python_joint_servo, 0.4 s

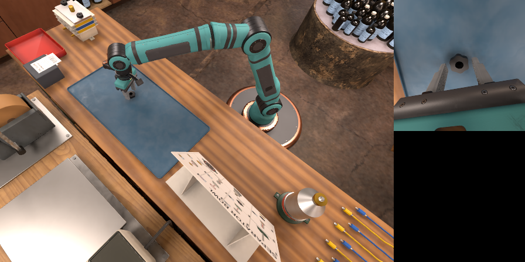R joints 21 24 77 0 79 30, 837 -301 31, 0 1 -100, 78 63 0, 52. Base. Camera 961 377 874, -31 -35 -88, -84 53 8
arm.servo_j([0.371, 0.416, 1.338, 0.005, 1.384, 0.523])
arm.gripper.move(0.052)
base.move(0.000, 0.000, 0.000)

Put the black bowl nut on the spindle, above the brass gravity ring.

arm.servo_j([0.371, 0.417, 1.348, 0.006, 1.374, 0.523])
